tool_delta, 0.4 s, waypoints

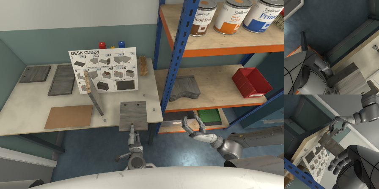R 260 664 290, -25 -5 97, -97 2 -24, 45, tips 14 20 134, 25 82 136, 6 81 135, -11 82 131. L -58 729 264, -6 -10 99, 5 -99 -10, 11, tips 16 -33 134, 25 -60 135, 4 -61 135, -11 -61 130. Base. Head -5 56. Camera 1589, 0 83 56, 100 0 0

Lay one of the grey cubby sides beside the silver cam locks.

R500501500500501501499t500500500i500500500m500500500r500500501 L475487517502505500489t501445465i494533481m501516492r500506498 B500500500
